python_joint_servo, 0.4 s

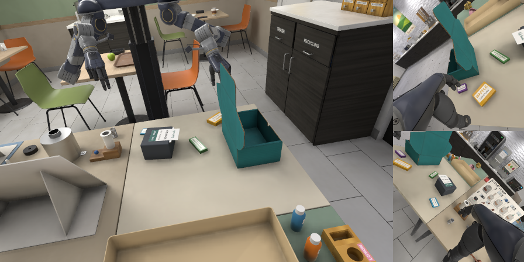R joints 42 52 -56 118 40 -101 27, 463 -150 998, 0 -1 -100, 96 27 0, 96, tips 15 -12 123, 23 106 124, 6 106 125, -10 40 66, -21 39 60. L joints 63 65 -76 94 38 -77 44, 554 354 932, 0 1 -100, -93 -36 -1, 72, tips 15 -4 124, 24 -91 126, 6 -91 125, -10 -40 66, -21 -39 59. Torso joints 571. Base. Camera 1502 144 1363, -82 7 -57, 16 98 -11
right.servo_j([0.738, 0.903, -0.984, 2.058, 0.703, -1.759, 0.470])
right.gripper.move(0.096)
right.move_thumb(0.015, -0.012, 0.123)
right.move_index(0.023, 0.106, 0.124)
right.move_middle(0.006, 0.106, 0.125)
right.move_ring(-0.010, 0.040, 0.066)
right.move_little(-0.021, 0.039, 0.060)
left.servo_j([1.106, 1.126, -1.329, 1.639, 0.664, -1.352, 0.776])
left.gripper.move(0.072)
left.move_thumb(0.015, -0.004, 0.124)
left.move_index(0.024, -0.091, 0.126)
left.move_middle(0.006, -0.091, 0.125)
left.move_ring(-0.010, -0.040, 0.066)
left.move_little(-0.021, -0.039, 0.059)
torso.move(0.571)
base.move(0.000, 0.000, 0.000)

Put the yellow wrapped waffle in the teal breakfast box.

right.servo_j([0.739, 0.902, -0.985, 2.060, 0.703, -1.759, 0.470])
right.move_middle(0.005, 0.106, 0.125)
right.move_little(-0.021, 0.039, 0.059)
left.servo_j([0.932, 1.044, -1.366, 1.451, 0.441, -1.336, 1.060])
left.gripper.move(0.074)
left.move_thumb(0.015, -0.002, 0.124)
left.move_index(0.024, -0.092, 0.126)
left.move_little(-0.021, -0.039, 0.060)
